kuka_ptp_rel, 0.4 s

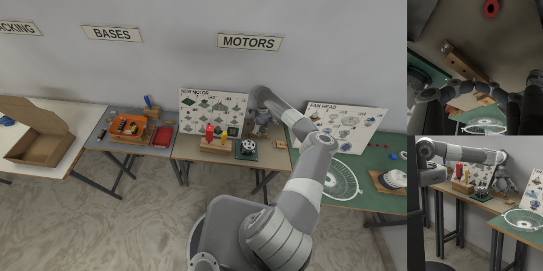R joints 32 98 82 67 122 -120 -65, 687 -45 45, -20 -26 -95, 79 -61 0, 2, tips 0 -15 158, 30 118 163, 0 10 160, -30 121 161. Torso joints 853. Base. Camera 9 175 910, 54 14 -83, 26 -97 0

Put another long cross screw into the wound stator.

PTP_REL {A1 0.67, A2 -1.58, A3 1.12, A4 1.55, A5 2.57, A6 -2.73, A7 2.02}
GRIP(0.1)
SET_thumb({thumb_x 0.0, thumb_y 2.7, thumb_z -1.4})
SET_index({index_x 0.0, index_y -7.3, index_z 6.7})
SET_middle({middle_x 0.0, middle_y -2.5, middle_z -1.4})
SET_ring({ring_x 0.0, ring_y -7.0, ring_z 4.4})
